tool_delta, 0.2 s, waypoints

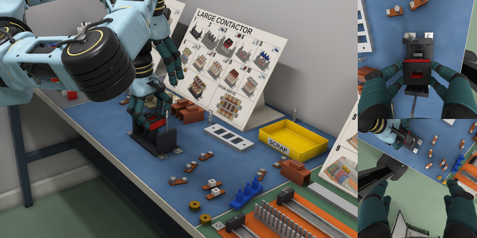R -55 391 968, -1 100 0, 92 1 -39, 112, tips 19 -66 131, 19 66 131, -19 66 131, -19 -66 131. L -58 601 1140, 19 98 -2, -79 14 -60, 45, tips 19 30 130, 19 -32 131, -19 -31 131, -19 30 131. Base. Camera 681, 1 47 88, 100 -3 0

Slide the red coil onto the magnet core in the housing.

R500500500t500500500i500500500m500500500r500500500 L500501501499501500485t500475492i500539483m500540483r500462483
